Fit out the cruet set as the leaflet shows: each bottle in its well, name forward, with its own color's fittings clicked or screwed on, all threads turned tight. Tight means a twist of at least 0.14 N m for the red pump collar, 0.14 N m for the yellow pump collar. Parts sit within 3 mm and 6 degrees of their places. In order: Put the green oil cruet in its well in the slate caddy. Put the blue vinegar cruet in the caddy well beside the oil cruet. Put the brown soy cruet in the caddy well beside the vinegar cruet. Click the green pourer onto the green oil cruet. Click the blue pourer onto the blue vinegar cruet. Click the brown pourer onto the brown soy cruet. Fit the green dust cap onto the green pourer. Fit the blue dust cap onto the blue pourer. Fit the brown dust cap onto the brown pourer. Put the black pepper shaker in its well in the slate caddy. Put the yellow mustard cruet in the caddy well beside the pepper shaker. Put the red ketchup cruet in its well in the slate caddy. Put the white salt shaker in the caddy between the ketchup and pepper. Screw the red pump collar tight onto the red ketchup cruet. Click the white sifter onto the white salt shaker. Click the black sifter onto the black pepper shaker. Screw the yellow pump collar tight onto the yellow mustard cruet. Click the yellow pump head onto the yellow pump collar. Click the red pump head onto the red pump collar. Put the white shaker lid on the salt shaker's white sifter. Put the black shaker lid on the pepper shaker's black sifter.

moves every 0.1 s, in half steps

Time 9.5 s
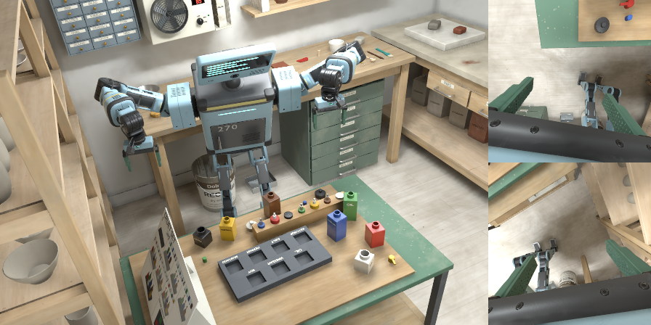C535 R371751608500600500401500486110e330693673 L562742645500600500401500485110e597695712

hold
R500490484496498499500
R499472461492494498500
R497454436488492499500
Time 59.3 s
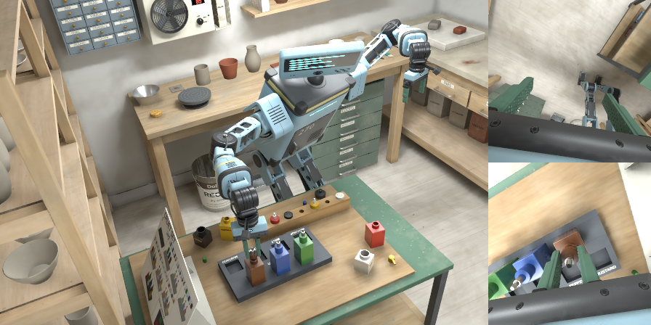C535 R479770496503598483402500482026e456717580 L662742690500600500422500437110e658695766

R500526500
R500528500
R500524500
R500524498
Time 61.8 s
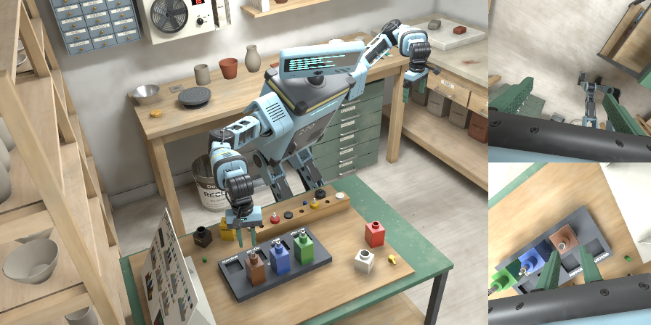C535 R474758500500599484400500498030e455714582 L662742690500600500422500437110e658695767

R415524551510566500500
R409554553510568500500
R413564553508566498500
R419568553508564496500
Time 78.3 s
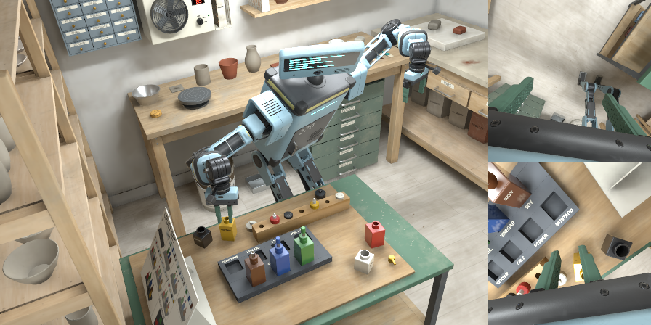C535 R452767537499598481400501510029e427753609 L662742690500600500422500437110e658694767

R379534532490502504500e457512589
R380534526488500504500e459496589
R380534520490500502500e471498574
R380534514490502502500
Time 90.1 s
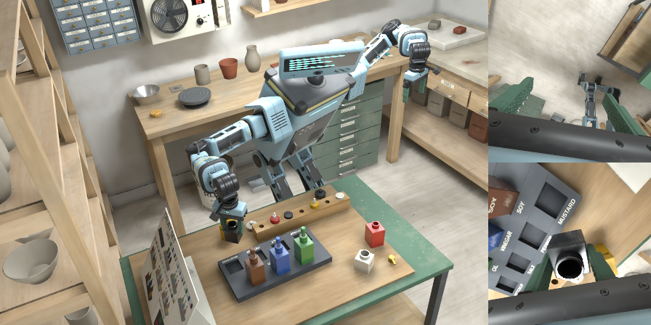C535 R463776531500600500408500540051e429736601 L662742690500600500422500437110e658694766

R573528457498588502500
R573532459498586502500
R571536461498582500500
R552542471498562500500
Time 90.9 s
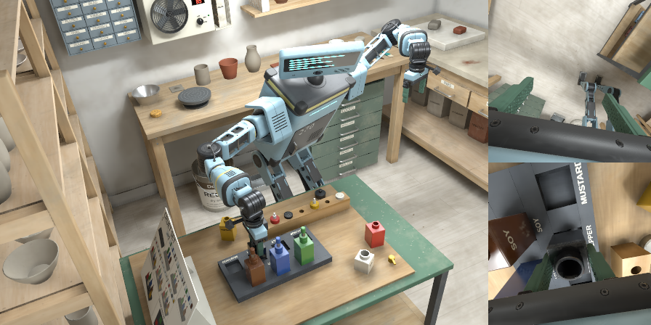C535 R481789522499600500459500591051e442732588 L661742690500600500422500437110e658694766

hold
R500500500
R500506502500498498500
R500514504500496496500
R500518504
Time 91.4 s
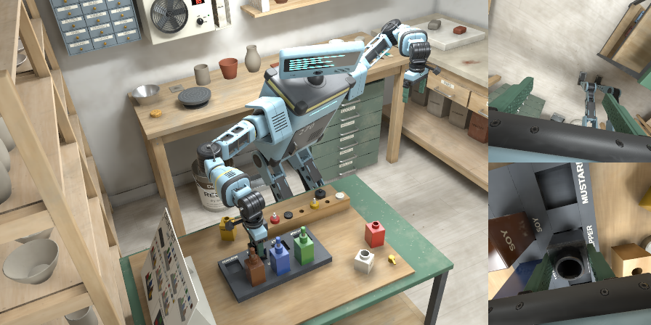C535 R481790522501600500457501590051e441732588 L662742690500600500422500437110e658694767

R500518502
R500520500
R500522500
R500516500
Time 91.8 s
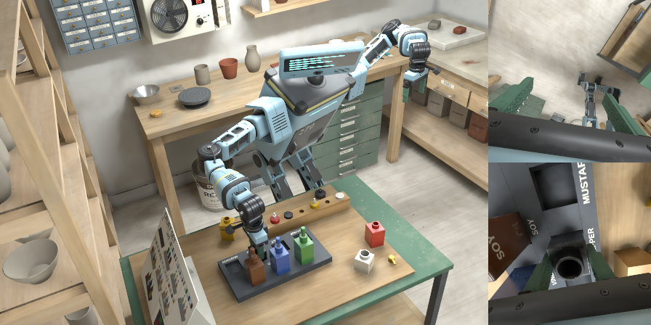C535 R481795522501600500457500590051e441732588 L662742690500600500422500437110e658694767

hold
hold
R500502500500500502511
hold
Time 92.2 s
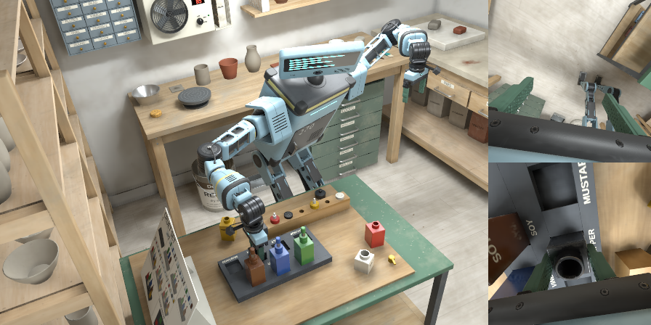C535 R481796522501600500457501590060e441733588 L662742690500600500422500437110e658694767

hold
hold
R500494500
R500466500
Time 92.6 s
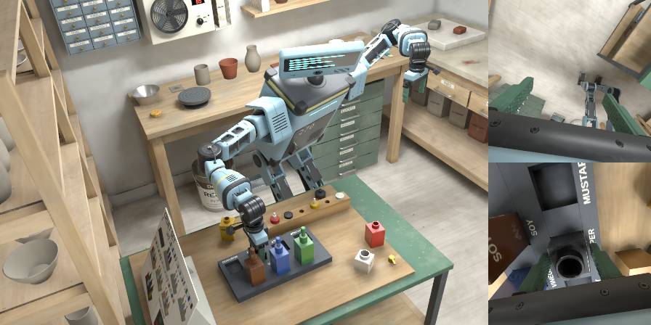C535 R481795522500600500457500590062e441732588 L662742690500600500422500437110e658694767

R498438502500494498504
R490430514502470498500
R478440530502442500500
R469460538500422500500
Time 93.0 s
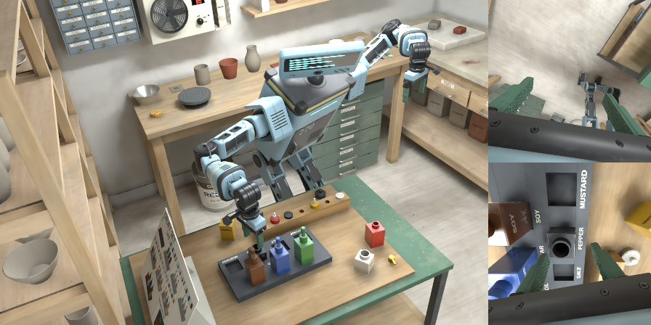C535 R478781526501600500432500573066e438732591 L662742690500600500422500437110e658694767

R465478541502412500500
R463486543502410500500
R463488543502410500500
R463488543502408500500
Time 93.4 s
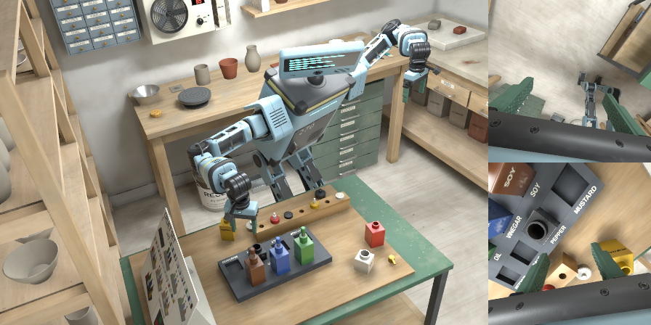C535 R470778535500600501401500515066e431736599 L662742690500600500422500437110e658694767

R465488545502406500500e469518540
R465490543500408500500
R463492543502410500500
R463492543502408498500
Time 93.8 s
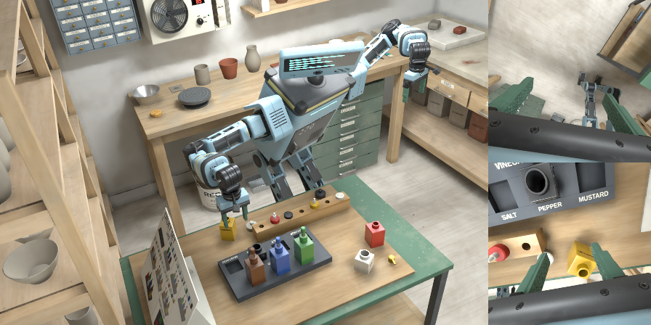C535 R462776545499600501414500449066e425741607 L662742690500600500422500437110e658694767

R465494543502408498500
R465496543500408500500e477514546
R465500541500412500500e475500550
R471514536502428500500e479498544
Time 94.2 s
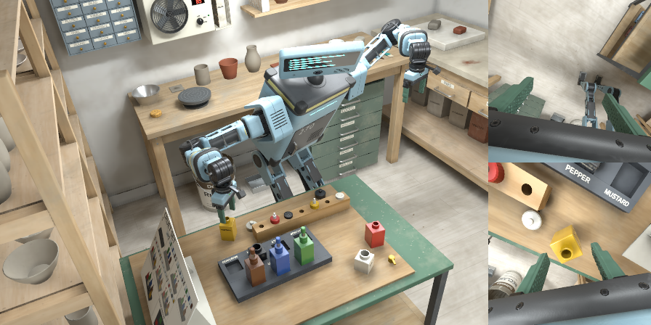C535 R455775554499600500464500407066e420744617 L662742690500600500422500437110e658694767

R480526526502446500500
R490520512500470500500
R496508504
hold
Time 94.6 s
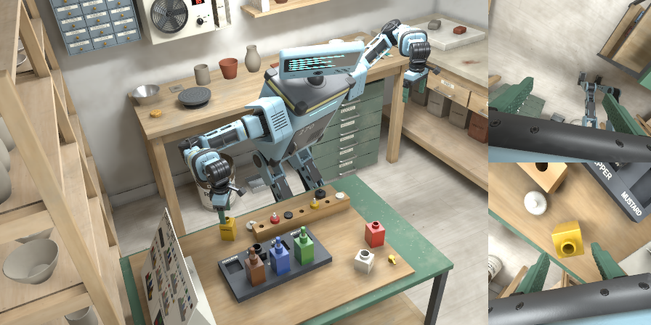C535 R453779556499600500482500402066e418745622 L662742690500600500422500437110e658695767

hold
R502518500500502498500
R504538502500504498500
R502548502
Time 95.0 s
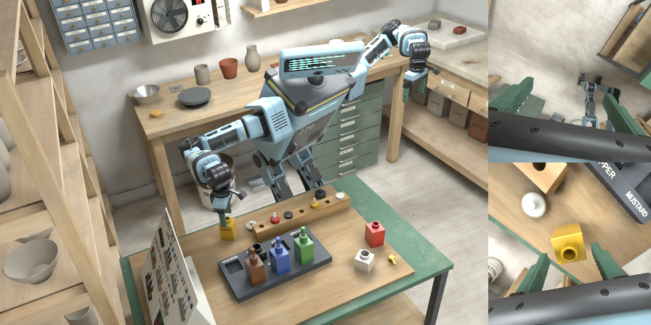C535 R453784557500600500480500402066e418746623 L662742690500600500422500437110e658695766

R500548500
R500546500
R500540500500500500460
R500524500500500500460
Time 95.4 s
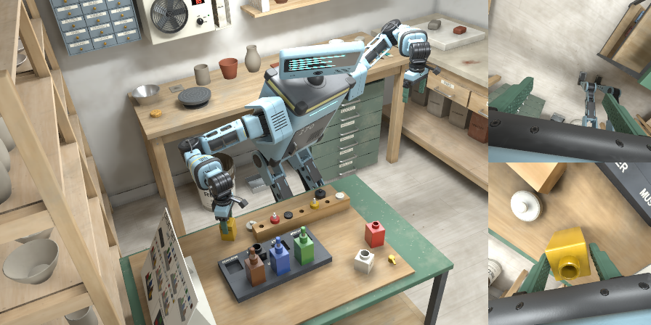C535 R453793557500600500480501402054e417747624 L662742690500600500422500437110e658695766

R500508500500500500460
R500502500500500500490
R500498500500500500490
R500474500500500500490
R500446498500504500500
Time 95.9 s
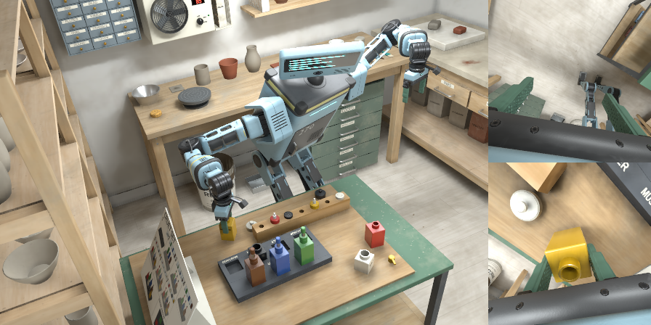C535 R453792557500600500480500402052e417747624 L661742690500600500422500437110e658695766

R504428490500516500500
R504428480500532500500e511480466
R507450464500554500500
R507478454500574500500
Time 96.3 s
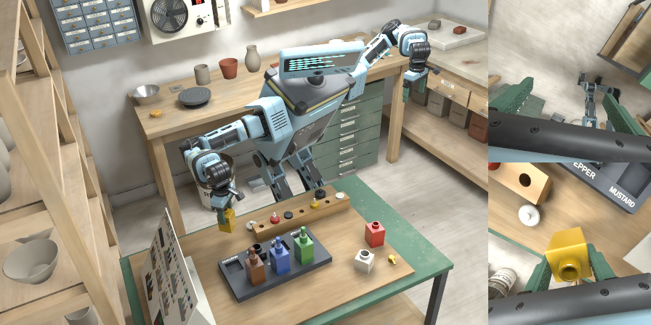C535 R454778552500600500457500410052e419744618 L662742690500600500422500437110e658694767

R507490448500582500500
R507494448500584502500
R509496448500586502500
R509496448500584502500
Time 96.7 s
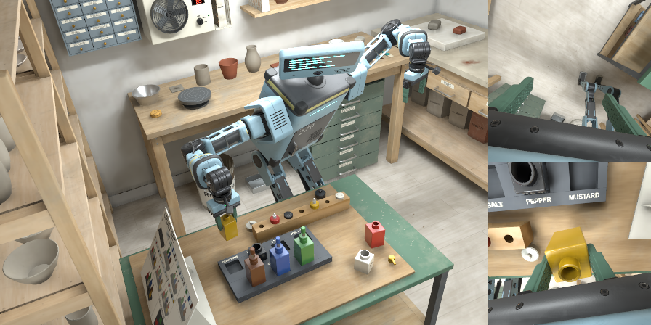C535 R455777541500600501412501452052e424741609 L662742690500600500422500437110e658695766

R507498448500584502500
R507500448498586502500
R507502448498586502500
R509504448498584502500
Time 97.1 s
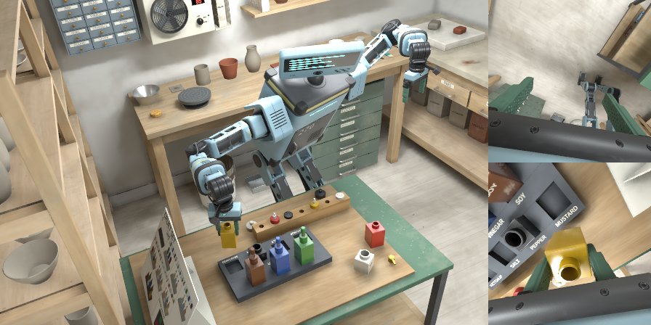C535 R457777530500600501401500514052e430737600 L661742690500600500422500437110e658695766

R509504448500584500500
R507506450500584500500
R507508448498584502500
R507512450498582502500
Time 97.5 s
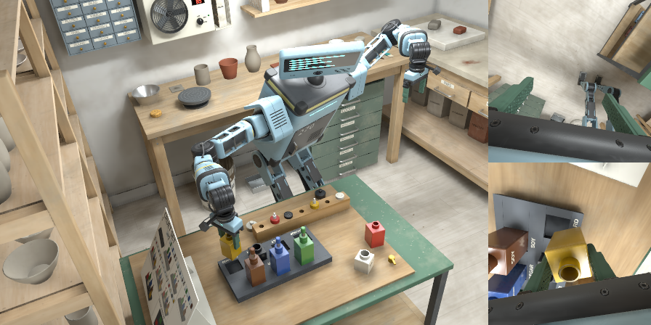C535 R459779518501600501428500570052e437732592 L661742690500600500422500437110e658695767

R507522460500566502500
R504530474500546502500
R502522488498522500500
R500506496498506500500
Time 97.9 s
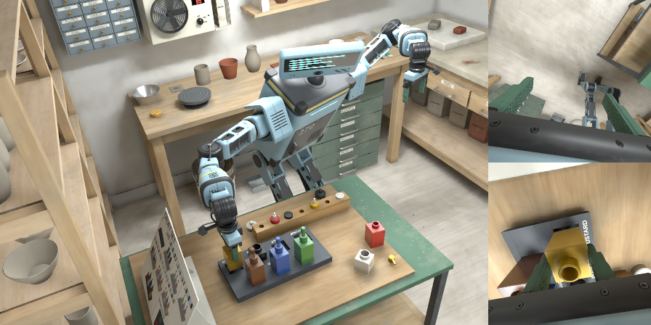C535 R460784512500600501457500590052e442730587 L662742690500600500422500437110e658695766

hold
R500498500500500500500
hold
R498506500
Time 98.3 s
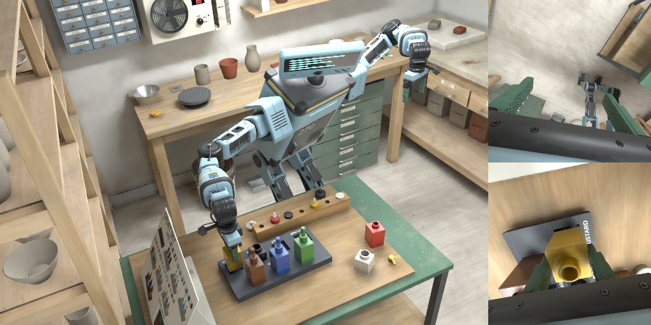C535 R460784512500600500458500591052e442730587 L662742690500600500422500437110e658695767

R498512500498500498500
R498516498
R500518500
R502520500
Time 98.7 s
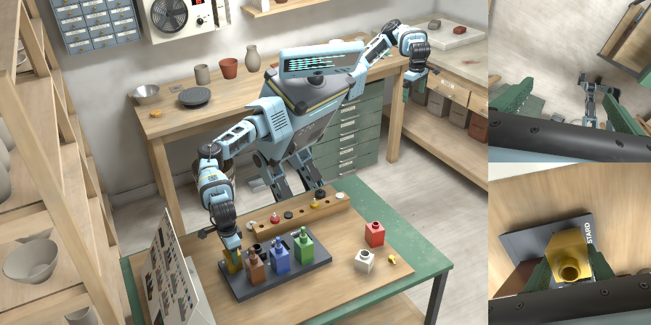C535 R459789512501600500458501591052e442731587 L661742690500600500422500437110e658695767

R500522500
R500516500
hold
hold
hold
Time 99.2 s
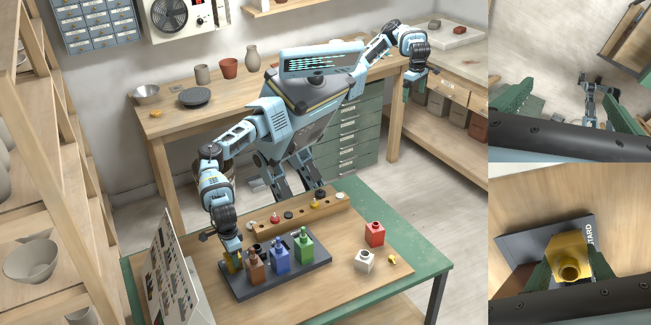C535 R459791512501600500458501591052e442731587 L662742690500600500422500437110e658695766

R500500500500500500510
hold
hold
hold
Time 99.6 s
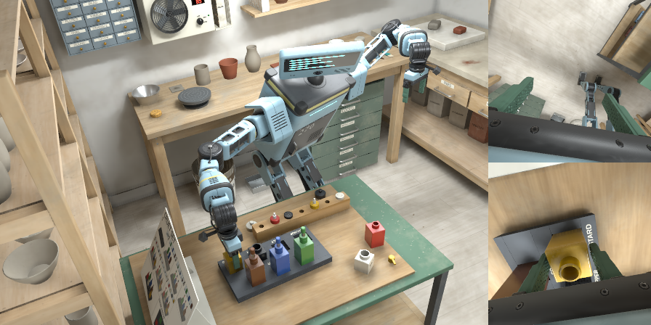C535 R459791512501600499458501591062e442731587 L662742690500600500422500437110e658695767

R500496500
R500472500
R504446502500498500500
R526430510500494500500
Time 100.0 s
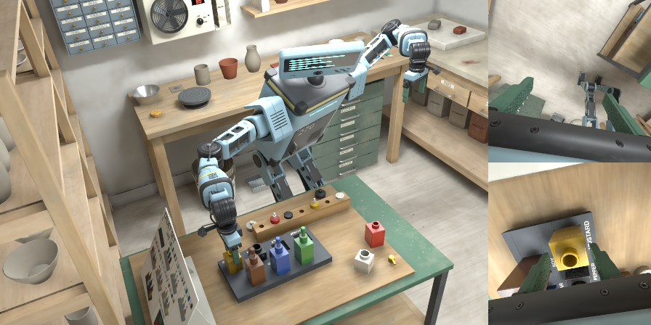C535 R460784512501600499457501590062e442730588 L662742690500600500422500437110e658695766

R552432521502488500500
R580450529502482502500
R597470536500480502500
R605480542500478500500
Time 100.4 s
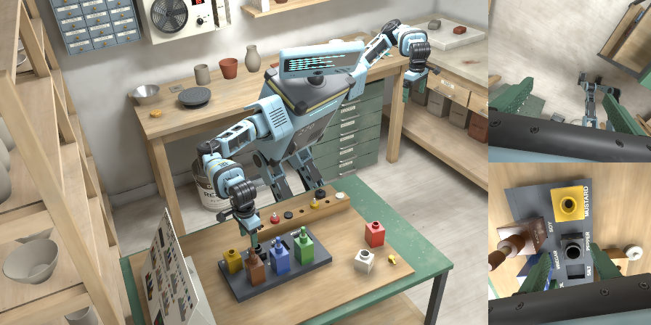C535 R478774519500600499445501584062e442728587 L662742690500600500422500437110e658695767

R605484542502476500500
R609486542502476500500
R609490542500476500500e528490478
R609496542500476498500
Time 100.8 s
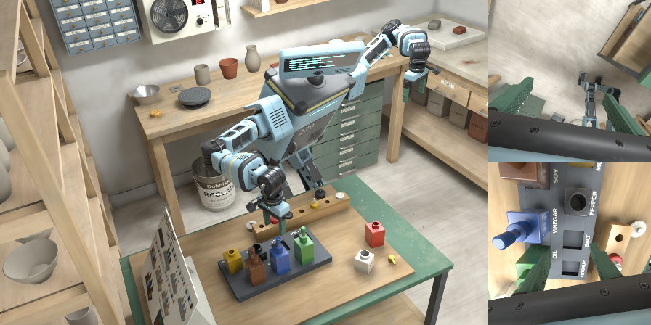C535 R501771529500600499431500573062e447725584 L662742690500600500422500437110e658694766

R607504542502476498500
R605506542502476500500
R599510540500478500500
R582510531500482500500
